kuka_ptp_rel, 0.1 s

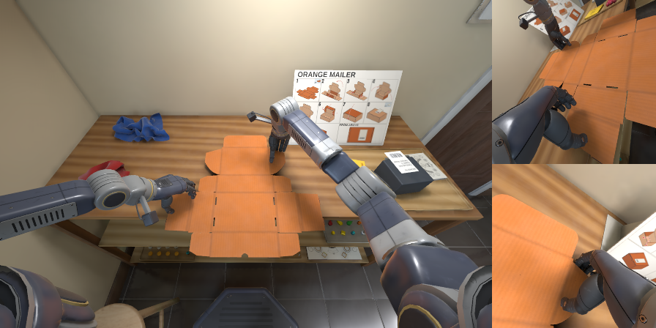R joints 9 64 -55 48 37 -83 42, 630 -107 836, -35 8 -93, 91 -21 -36, 62, tips 15 9 124, 21 85 125, 4 85 125, -12 86 122, -27 88 110. L joints 73 90 -119 115 74 -25 2, 410 208 851, 3 0 -100, -71 70 -2, 62, tips 15 -8 125, 21 -85 125, 4 -85 125, -12 -86 122, -27 -88 109. Torso joints 555. Base. Head 0 50. Camera 111 1 1411, 64 0 -77, 0 -100 0

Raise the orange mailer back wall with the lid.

R: PTP_REL {A1 0.00, A2 -0.02, A3 0.00, A4 -0.05, A5 0.00, A6 0.06, A7 -0.02}
R: GRIP(61.2)
L: PTP_REL {A1 -0.16, A2 -1.79, A3 -1.02, A4 -2.33, A5 2.28, A6 0.35, A7 -4.66}
L: GRIP(61.3)
